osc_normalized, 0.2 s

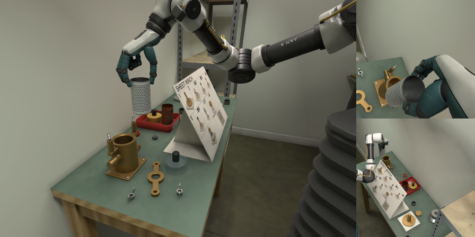R 487 -455 299, 0 0 -100, 100 -4 0, 48, tips 15 14 124, 24 78 125, 6 77 125, -10 42 56, -22 42 51. Base. Camera 607 100 434, -36 -83 -41, -92 40 1

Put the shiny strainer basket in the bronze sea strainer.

[-0.001, -0.002, 0.000, 0.000, 0.000, 0.000, 0.30, 0.000, 0.000, 0.000, 0.000, 0.000, 0.000, 0.000, 0.000, 0.000, 0.000, 0.000, 0.000, 0.000, 0.000, 0.000, 0.000, 0.000, 0.000]
